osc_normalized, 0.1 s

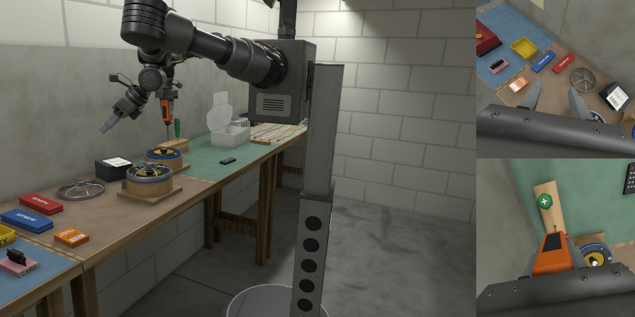R 684 -260 236, -1 0 -100, -98 18 1, 42. L 513 421 304, 66 24 -71, 34 -94 0, 50. Base. Camera -191 1304 531, 29 -91 -29, -95 -31 3

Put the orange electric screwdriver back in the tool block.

[0.003, 0.001, -0.044, 0.000, 0.000, 0.000, 0.46, 0.000, 0.000, 0.000, 0.000, 0.000, 0.000, 0.10, 0.000, 0.000, 0.000]
